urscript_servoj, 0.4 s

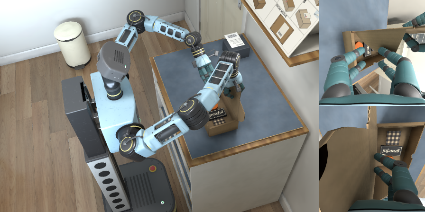R joints 120 7 -115 61 -60 83 48, 570 -39 191, 14 0 -99, -99 1 -14, 8, tips 18 -12 131, 19 12 131, -19 12 131, -19 -12 131. L joints 114 54 -111 103 -48 47 -52, 508 87 160, 16 -70 -70, 0 -71 71, 28, tips 19 21 130, 19 -23 131, -19 -23 131, -19 23 131. Torso joints 622. Base. Camera 93 -966 1422, 9 61 -78, 96 -26 -10
servoj([2.1024, 0.1298, -1.9991, 1.0666, -1.0462, 1.4569, 0.8291]) # right
rq_move(237) # right
set_thumb([0.018, -0.012, 0.131]) # right
set_index([0.019, 0.012, 0.131]) # right
set_middle([-0.019, 0.012, 0.131]) # right
set_ring([-0.019, -0.012, 0.131]) # right
servoj([1.9860, 0.9344, -1.9429, 1.8056, -0.8347, 0.8273, -0.9099]) # left
rq_move(192) # left
set_thumb([0.019, 0.021, 0.130]) # left
set_index([0.019, -0.023, 0.131]) # left
set_middle([-0.019, -0.023, 0.131]) # left
set_ring([-0.019, 0.023, 0.131]) # left
set_torso([0.622])
set_base([0.000, 0.000, 0.0000])

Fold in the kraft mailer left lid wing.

servoj([2.0970, 0.1250, -2.0031, 1.0623, -1.0469, 1.4564, 0.8270]) # right
servoj([1.9306, 0.7742, -1.9063, 1.6561, -0.8144, 0.8109, -0.9086]) # left
rq_move(184) # left
set_thumb([0.019, 0.025, 0.131]) # left
set_base([0.000, 0.000, 0.0001])
